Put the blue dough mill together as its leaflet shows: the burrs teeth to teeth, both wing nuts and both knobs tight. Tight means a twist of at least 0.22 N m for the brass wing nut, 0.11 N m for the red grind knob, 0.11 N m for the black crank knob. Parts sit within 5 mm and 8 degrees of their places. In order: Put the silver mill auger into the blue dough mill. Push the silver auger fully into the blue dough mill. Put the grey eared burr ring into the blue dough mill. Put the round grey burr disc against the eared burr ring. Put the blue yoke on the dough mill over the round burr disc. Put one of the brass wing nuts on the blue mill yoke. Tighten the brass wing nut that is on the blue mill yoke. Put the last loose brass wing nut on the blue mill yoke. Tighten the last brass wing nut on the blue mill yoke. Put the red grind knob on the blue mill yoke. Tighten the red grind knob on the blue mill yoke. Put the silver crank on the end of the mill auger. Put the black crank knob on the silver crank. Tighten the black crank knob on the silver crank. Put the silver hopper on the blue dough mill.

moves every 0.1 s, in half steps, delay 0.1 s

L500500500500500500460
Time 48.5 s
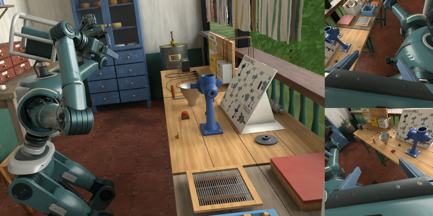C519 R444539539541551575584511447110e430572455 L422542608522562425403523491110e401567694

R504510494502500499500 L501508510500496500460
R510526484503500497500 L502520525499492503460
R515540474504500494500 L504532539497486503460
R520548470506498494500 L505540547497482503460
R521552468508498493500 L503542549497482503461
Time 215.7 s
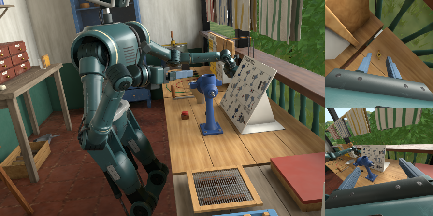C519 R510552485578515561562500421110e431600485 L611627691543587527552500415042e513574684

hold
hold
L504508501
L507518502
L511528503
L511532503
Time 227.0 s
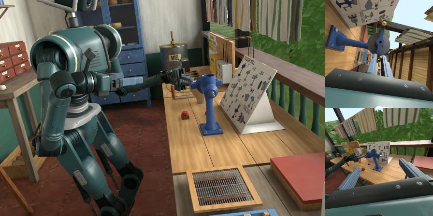C519 R472552481579515560561500421110e393600482 L529590593552498415498400500013e434605669

L499500492
hold
hold
hold
hold
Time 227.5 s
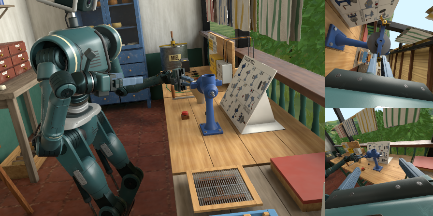C519 R472552481579515560561500421110e393600482 L529590592552498415498400500013e434606669

L502500499
L501500496
L501500491
L503500489
L501500491
L502500493
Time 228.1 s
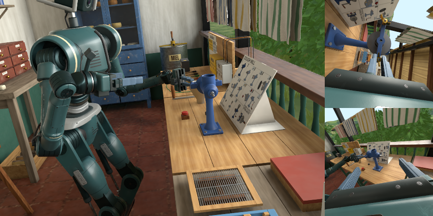C519 R472552481579515560561500421110e393600482 L529590591552498415498400500013e434606668

L503500495498500501500
hold
hold
L503500497500500500532
hold
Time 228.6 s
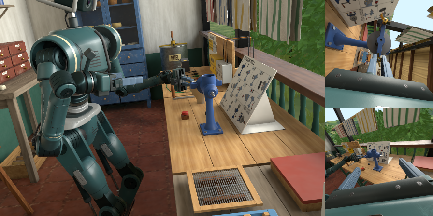C519 R472552481579515560561500421110e393600482 L529590590552498415497400500013e434606668

hold
hold
L498500501
hold
L500500500498502501500
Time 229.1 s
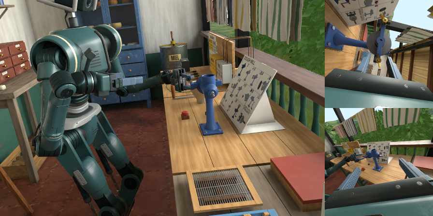C519 R472552481579515560561500421110e393600482 L529590590552498415497400500045e435606668

L499500498501508502500
L499500498501516502500
L499500496503524501500
L499500496500530500500
L497500497501536502500
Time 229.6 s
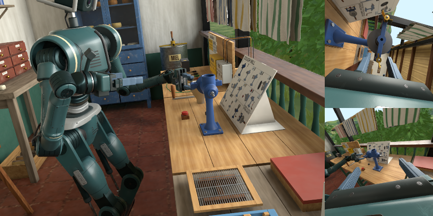C519 R472552481579515560561500421110e393600482 L529590589543499410499400500045e439605669

L497500499503538501500
L497498499503536501500
L497498499501534502500
L496498499501528502500
L498500501501522508500
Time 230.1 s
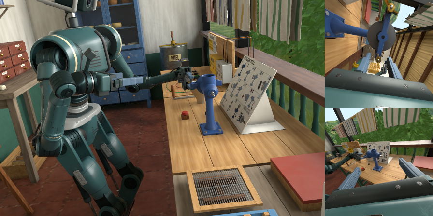C519 R472552481579515560561500421110e393600482 L529590588513500401500400500045e452601668

L497500499500512544500
L500500500498504587500
L500500500499500609500e507484523
L500500500499498614500
L500498500497498614500
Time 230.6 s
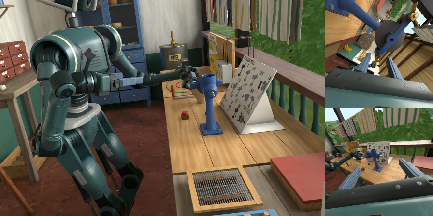C519 R472552481579515560561500421110e393600482 L528590589502501400557418500045e458597672

L500500500496500613500
L500500500496500613500
L502500499499500614500e510476524
L500500500499500614500
L500498500499500614500
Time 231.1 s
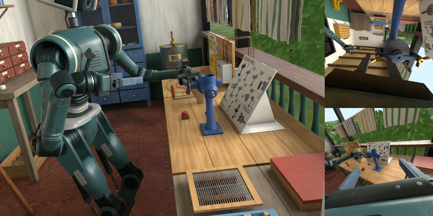C519 R472552481579515560561500421110e393600482 L528590588503501400600496503045e461592678

L500500500499498614500
L500500500498498606500
L500500500497500568500
L500500500498500526500
L500500500
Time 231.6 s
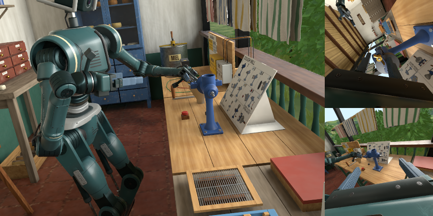C519 R472552481579515560561500421110e393600482 L528590588503501400565576503045e464585683

L500500500500500500461
hold
L500500500
hold
hold
